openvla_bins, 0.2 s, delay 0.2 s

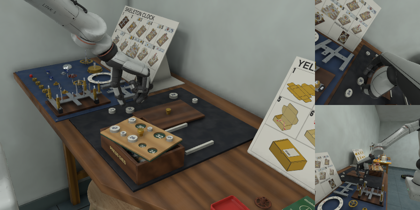R -93 -20 1135, -1 89 45, 87 -21 45, 34, tips 22 39 177, 34 94 178, 9 95 178, -14 57 94, -30 55 85. Base. Camera 555, 1 -89 -45

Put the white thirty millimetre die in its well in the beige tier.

126 136 136 128 128 128 64 128 128 128 128 128 128 128 128 128 128 128 128 128 128 128 128 128 128
